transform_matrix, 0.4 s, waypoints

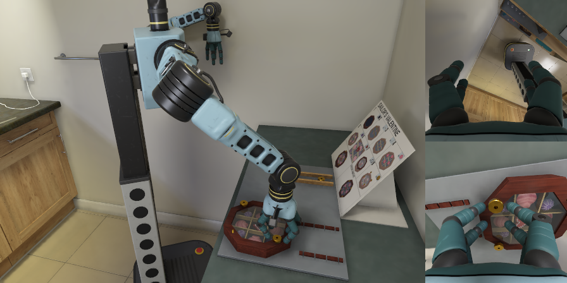R 273 -498 63, 5 7 -100, -80 60 0, 33, tips 18 -25 131, 19 25 131, -19 23 131, -19 -24 131. L 322 359 376, 0 0 -100, 0 -100 0, 106, tips 19 61 131, 19 -61 131, -19 -61 131, -19 61 131. Base. Camera -32 -1072 662, 20 87 -44, 97 -24 -4
right matrix: -0.596 -0.801 0.047 0.273 -0.798 0.598 0.071 -0.498 -0.085 0.004 -0.996 0.063; gripper: 0.033; thumb: 0.018 -0.025 0.131; index: 0.019 0.025 0.131; middle: -0.019 0.023 0.131; ring: -0.019 -0.024 0.131
left matrix: 1.000 0.003 -0.004 0.322 0.003 -1.000 0.004 0.359 -0.004 -0.004 -1.000 0.376; gripper: 0.106; thumb: 0.019 0.061 0.131; index: 0.019 -0.061 0.131; middle: -0.019 -0.061 0.131; ring: -0.019 0.061 0.131
base: 0.000 0.000 0.000

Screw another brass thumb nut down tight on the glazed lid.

right matrix: 0.372 -0.928 -0.037 0.256 -0.924 -0.374 0.080 -0.496 -0.088 0.005 -0.996 0.064; thumb: 0.018 -0.025 0.130; middle: -0.019 0.024 0.131
left matrix: 1.000 0.003 -0.003 0.322 0.003 -1.000 0.002 0.358 -0.003 -0.002 -1.000 0.376
